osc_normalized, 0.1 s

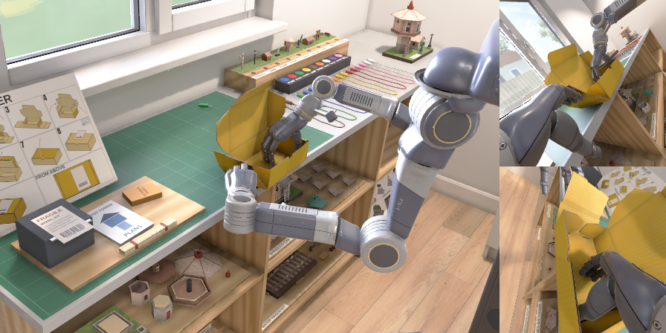R 569 -37 777, 2 0 -100, 49 87 1, 62, tips 14 4 125, 20 78 125, 4 84 126, -12 79 122, -28 81 109. L 504 210 797, 37 -49 -79, -48 63 -61, 96, tips 15 8 124, 21 -102 125, 4 -104 125, -12 -105 122, -28 -104 103. Base. Camera -199 1167 1572, 51 -70 -50, -78 -62 6

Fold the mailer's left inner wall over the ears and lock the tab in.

[0.000, 0.000, 0.000, 0.000, 0.000, 0.000, 0.23, 0.001, 0.015, -0.001, 0.000, 0.000, 0.000, 0.000, 0.000, 0.000, 0.000, 0.000, 0.000, 0.000, 0.000, 0.000, 0.025, -0.035, 0.061, 0.063, 0.040, -0.094, -0.89, 0.001, -0.021, -0.004, 0.000, 0.027, -0.004, 0.000, 0.012, -0.006, 0.000, 0.000, 0.000, 0.000, 0.000, 0.000, 0.000, 0.000, 0.000]
